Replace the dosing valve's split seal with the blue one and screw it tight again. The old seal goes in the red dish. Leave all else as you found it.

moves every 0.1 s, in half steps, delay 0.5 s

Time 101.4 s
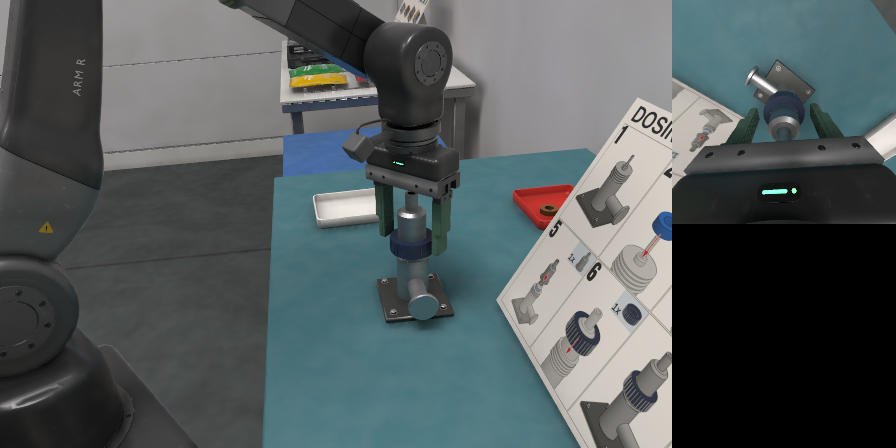C527 R524591418500600500428500570074e456474392

R457440479500478500500
R446468470500472500500
R446486470500470500500
R454492477500474502500
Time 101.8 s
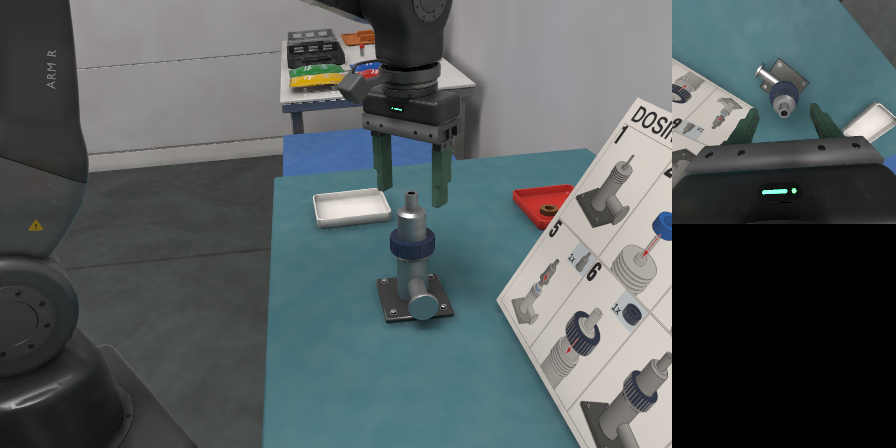C527 R524572417500600500428500569074e446470385

R467494486500482502500
R481496491500490500500
R490498495
hold
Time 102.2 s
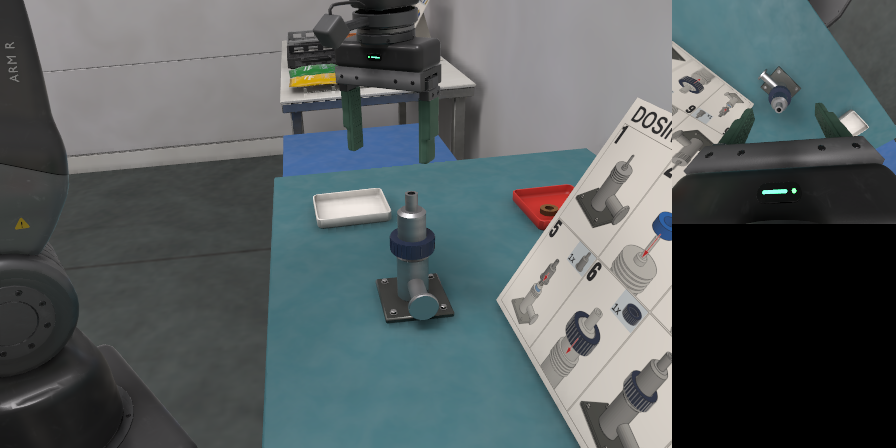C527 R515561413501600500417500556090e435466378

hold
hold
hold
hold
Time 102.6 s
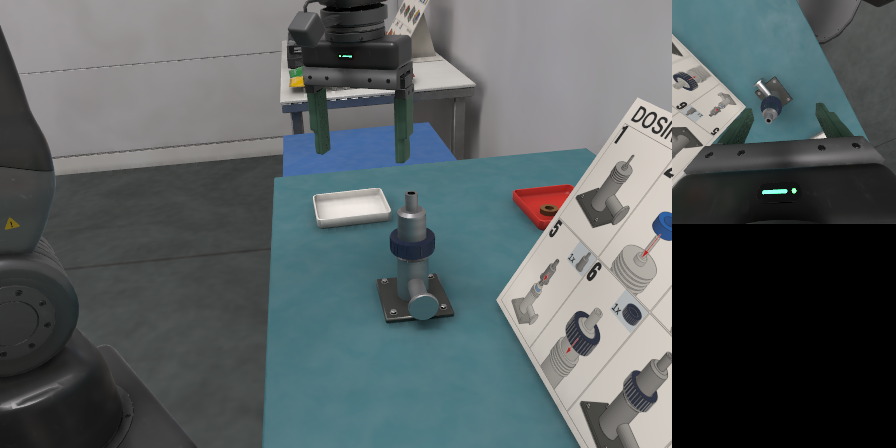C527 R509560410501600501411500546090e430466375

hold
hold
hold
hold
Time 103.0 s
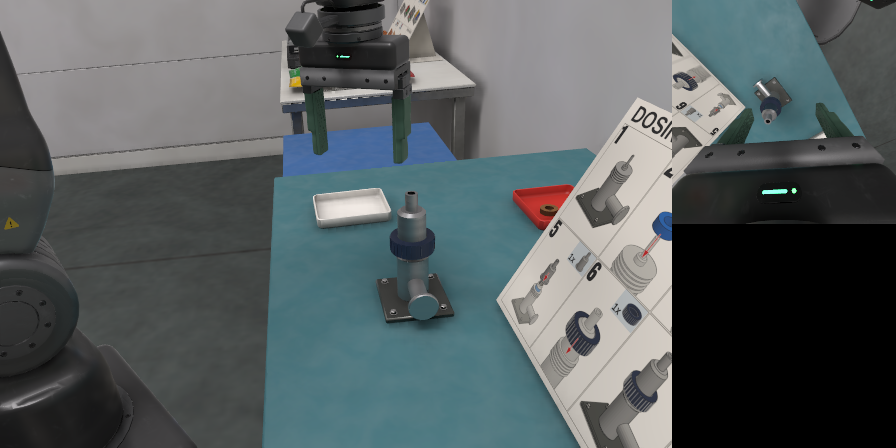C527 R509560410500600500411500546090e430466375

hold
hold
hold
hold
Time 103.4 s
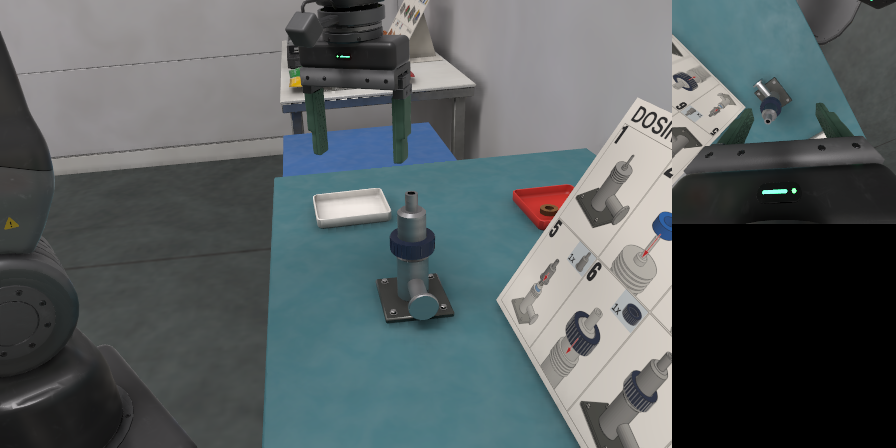C527 R509560410500600500411500546090e430466375

done
